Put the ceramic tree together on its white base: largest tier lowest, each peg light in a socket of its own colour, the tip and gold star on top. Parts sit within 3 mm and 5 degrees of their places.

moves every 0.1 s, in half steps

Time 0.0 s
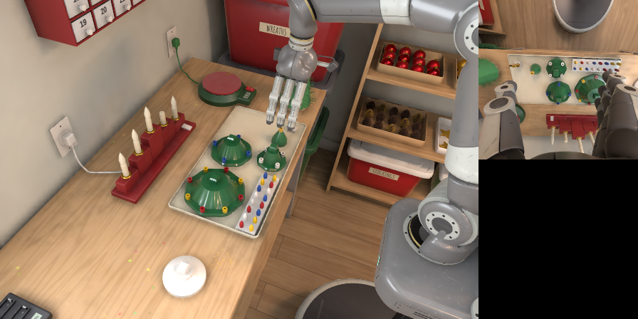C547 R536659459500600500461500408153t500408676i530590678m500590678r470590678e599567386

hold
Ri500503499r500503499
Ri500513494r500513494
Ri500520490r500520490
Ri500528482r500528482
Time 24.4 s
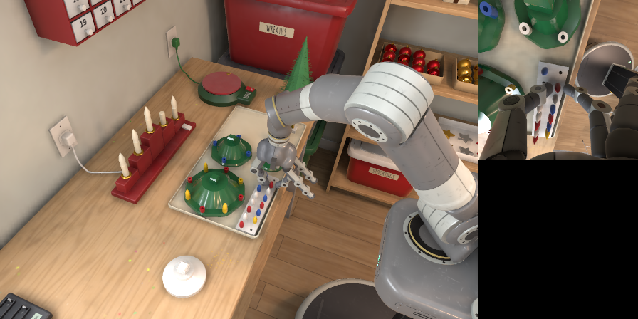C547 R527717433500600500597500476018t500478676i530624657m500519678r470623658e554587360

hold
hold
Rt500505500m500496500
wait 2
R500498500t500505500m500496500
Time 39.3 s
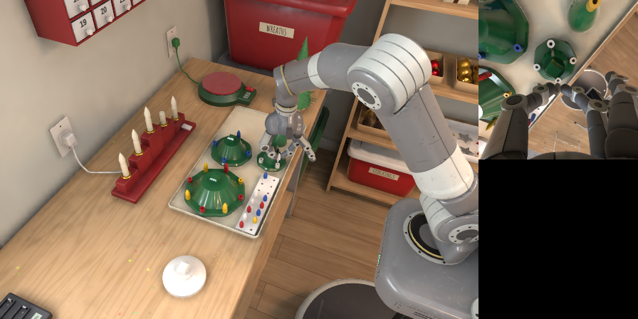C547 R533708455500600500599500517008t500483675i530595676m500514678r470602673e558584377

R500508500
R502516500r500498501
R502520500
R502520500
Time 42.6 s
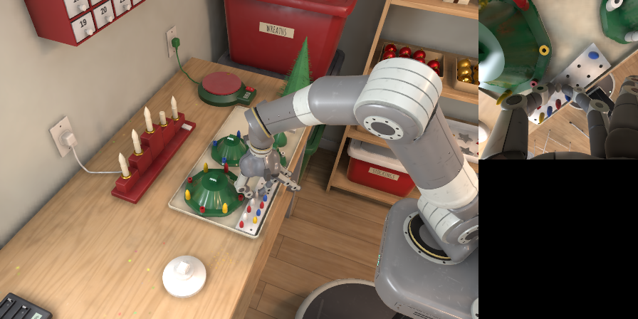C547 R514717422500600500594500533011t500482676i530621660m500516678r470623659e556584360

R500498500t500502500m500495500
R500486500t500502499i500503497m500497498
R500478500500502500500t500504498i500501499m500492497r500499501
R500484500t500507497i500496503m500489495r500494505
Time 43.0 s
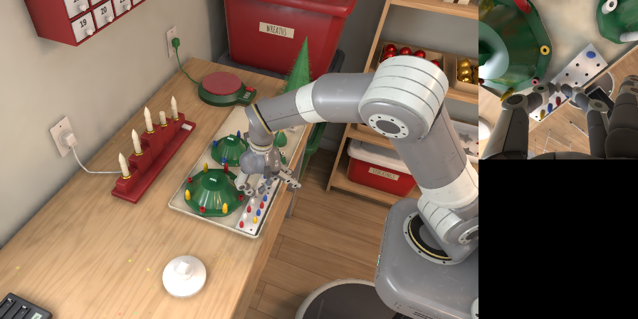C547 R514714422500600500595500532008t500483676i530619662m500514678r470622659e558583359

Ri500493505r500491508
R498500500t500508497i500493505m500489496r500491507
Ri500496503r500492506
R500496500i500499500r500494504
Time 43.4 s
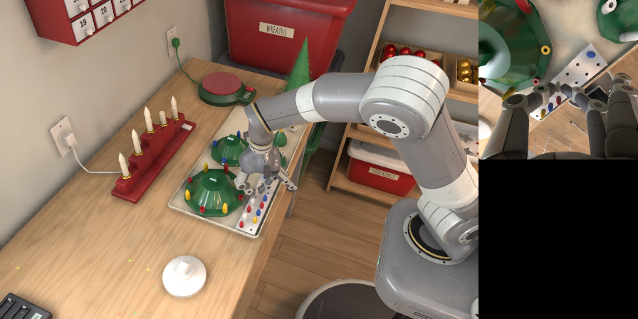C547 R514714422500600500595500532007t500484675i530608671m500514678r470611668e558583359

R502478500i500501499r500497502
R502456502500502500500
R509436518500518500500
R518430535500534500500
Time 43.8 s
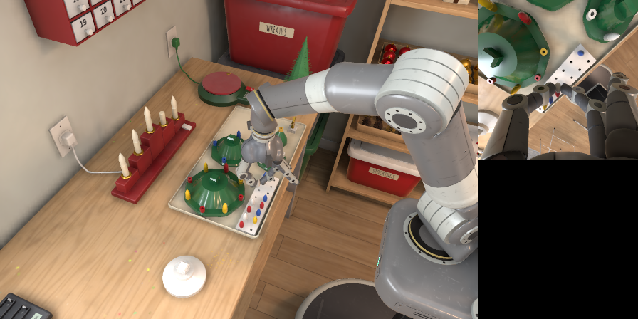C547 R515703425500600500597500523007t500484675i530603673m500514678r470606672e563580358

R529442557500544500500
R540458574500548500500
R544470584500550498500
R544476586500552498500
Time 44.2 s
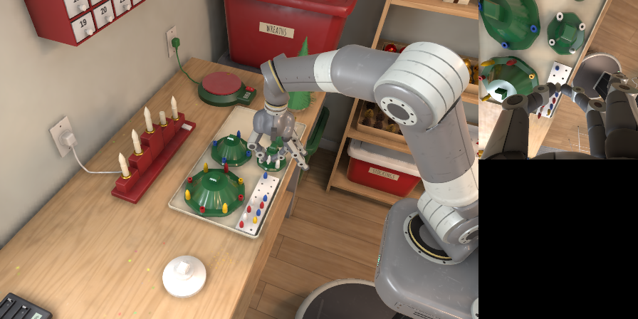C547 R524694441500600500599500486007t500484675i530603673m500514678r470606672e564579362

R544482584500552500500
R544488584500550500500
R544504584500550500500
R542524580500550500500
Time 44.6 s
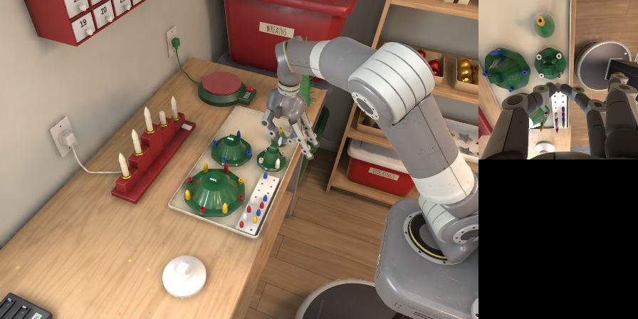C547 R534693459500600499586500449007t500484675i530603673m500514678r470606672e557584370

R533550562502548500500
R522568543502546500500
R511562521502538500500
R504544508502524500500
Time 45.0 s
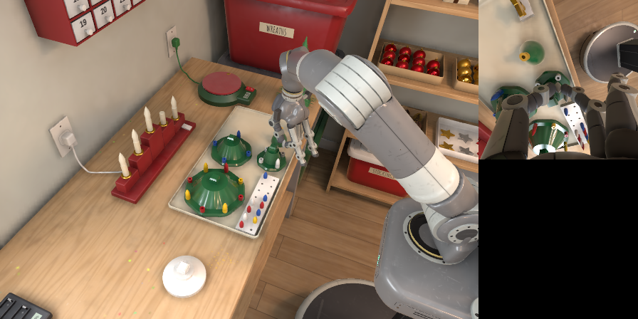C547 R538706468500600499566499425007t500484675i530603673m500514678r470606672e546594378

R502522500502512500500
hold
hold
hold
R502508500
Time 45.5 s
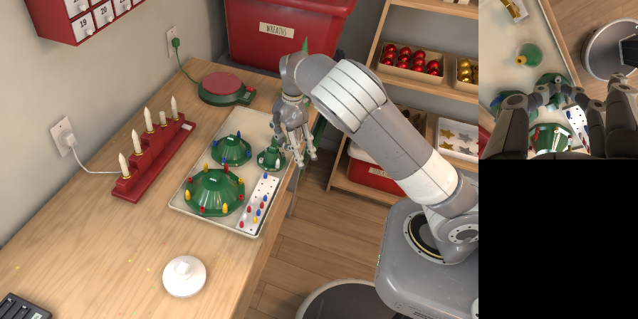C547 R538708468500600500564500423007t500484675i530603673m500514678r470606672e545596378

R502516500
R500520500
R500518500
R500518500
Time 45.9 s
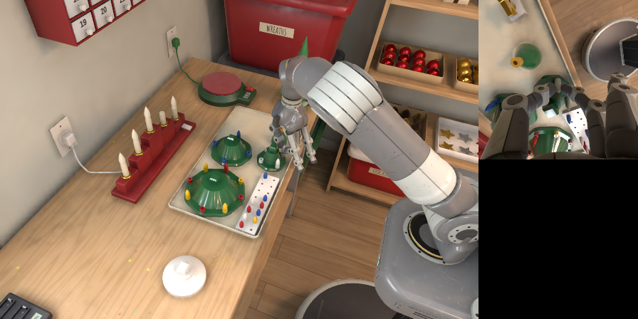C547 R538712468500600500564500423007t500484675i530603673m500514678r470605672e543598379

R500518500
hold
R500502500
hold
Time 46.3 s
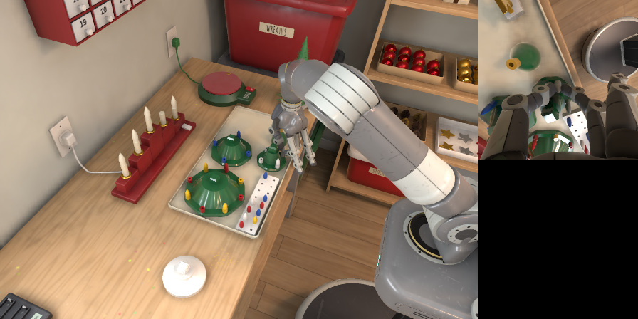C547 R538714468500600500564500423007t500484675i530603673m500514678r470605672e543599380

hold
Rt500504499i500502499m500494498r500501499
R500498500t500499500i500501500m500499500r500501500
Rt500498500m500502500
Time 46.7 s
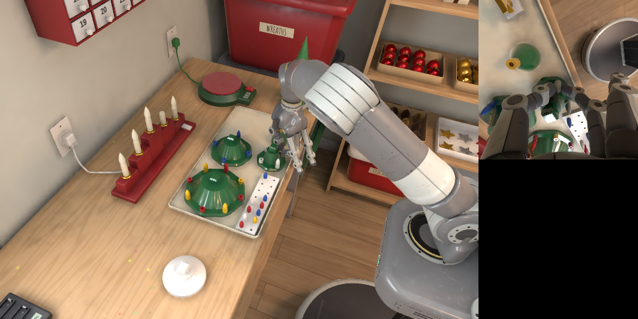C547 R538714468500600500564500423008t500483676i530604673m500514678r470604673e543599380

R500498500t500497500m500503500r500502499
R500484500t500496500i500499500m500504500
R500466498i500500501
R498438494500496500500i500510493m500503500r500509494
